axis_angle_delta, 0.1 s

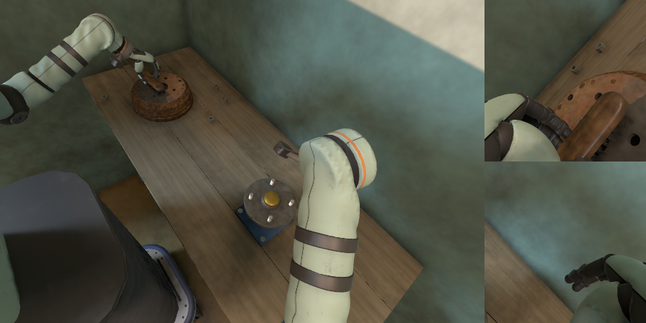R 539 -199 225, 0 0 -100, 100 0 0, 81, tips 13 -10 103, 18 89 104, 3 90 105. L 454 452 96, 0 -1 -100, -100 -1 0, 23, tips 18 -22 104, 17 -58 105, 2 -57 105. Base. Camera 234 -257 632, 41 40 -82, 78 -61 10

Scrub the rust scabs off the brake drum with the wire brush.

right position: 0.0 -0.1 -0.1; rotation: 1.00 -0.07 -0.03 0.1; thumb: 0.0 0.0 0.0
left position: 0.0 -5.3 -0.3; rotation: 0.87 0.49 0.03 0.2; gripper: 0.7; thumb: 0.0 -3.7 -1.9; index: 0.0 2.8 -1.2; middle: 0.1 1.2 -0.5
base: 0.0 0.0 0.0
